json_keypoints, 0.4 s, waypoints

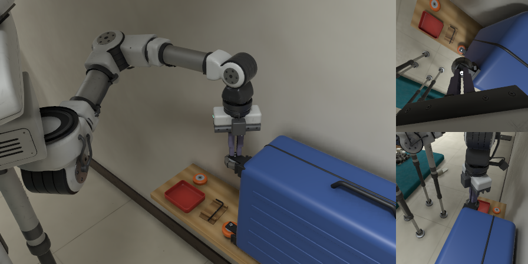R 658 -18 346, 1 0 -100, 92 -39 1, 8. Base. Camera 285 -598 878, 34 75 -57, 90 -43 -2
{"arm": {"points": [656.5, -18.0, 465.9, 645.1, -12.7, 345.7, 670.5, -23.6, 346.0]}, "base": [0.0, 0.0, 0.000]}

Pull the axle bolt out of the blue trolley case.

{"arm": {"points": [656.4, -17.8, 467.9, 648.0, -20.1, 347.8, 667.6, -16.2, 348.0]}, "base": [0.2, 0.0, 0.000]}
